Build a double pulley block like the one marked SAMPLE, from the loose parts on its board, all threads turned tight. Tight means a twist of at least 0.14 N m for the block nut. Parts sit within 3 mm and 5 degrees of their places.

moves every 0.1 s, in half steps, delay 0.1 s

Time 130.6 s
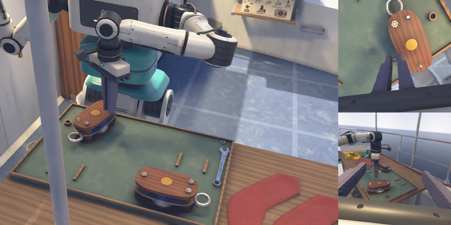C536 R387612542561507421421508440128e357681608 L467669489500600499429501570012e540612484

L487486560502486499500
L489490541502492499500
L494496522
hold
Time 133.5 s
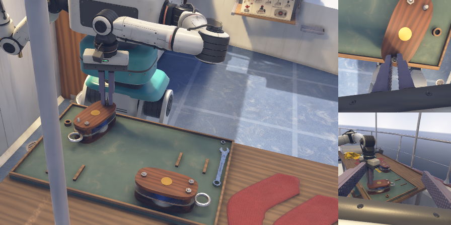C536 R387612542561507421421508440128e357681608 L464675501500600500402500517012e537613483

L500504500500608500500e499512498
L500504500500608500500
L500504500500608500500
L500504500502608499500
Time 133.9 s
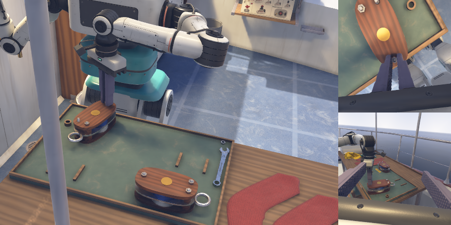C536 R387612542561507421421508440128e357681608 L464675501500600500445500583012e537616483

L500504500500608500500
L500502500500608500500
L500502500500608500500
L500502500500608500500e496508500
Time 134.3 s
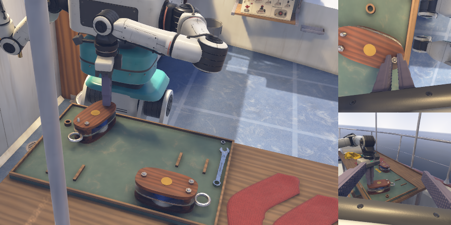C536 R387612542561507421421508440128e357681608 L464676501500600500523500597012e536619482

L500502500499608498500
L500502500500606500500
L500502500500606500500
L500502500499606498500
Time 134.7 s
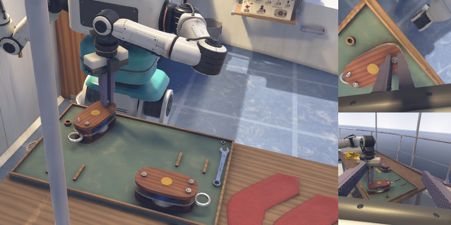C536 R387612542561507421421508440128e357681608 L464676501500600500587500550012e536621482

L500502500499606498500
L500502500500606500500
L500502500500606500500e498500501
L500502500499606498500e503478501
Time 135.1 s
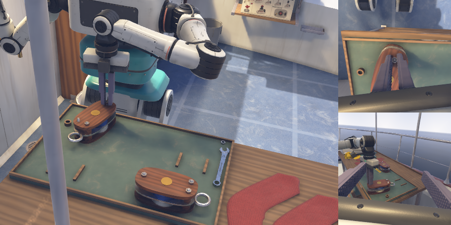C536 R387612542561507421421508440128e357681608 L464676501500600500596500471012e536622482

L500502500499606498500
L500502500500606500500
L500502500500600500500e500504500
L500502500499562498500
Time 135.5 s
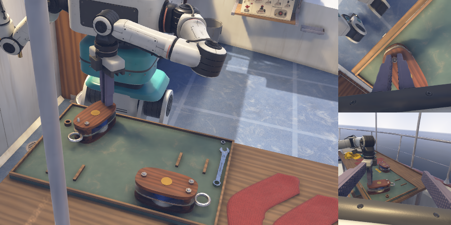C536 R387612542561507421421508440128e356681608 L464676501500600500545500411012e536621482

hold
L500502500500502500500
hold
L500502500500500500510
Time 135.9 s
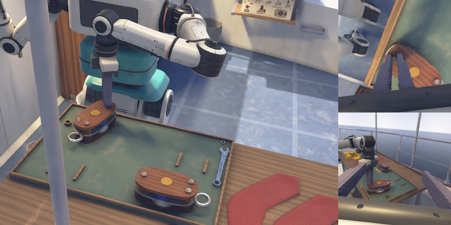C536 R387612542561507421421508440128e356681608 L464676501500600500528500404012e536621482

L500502500500500500507
hold
hold
hold
L500500500500498500500
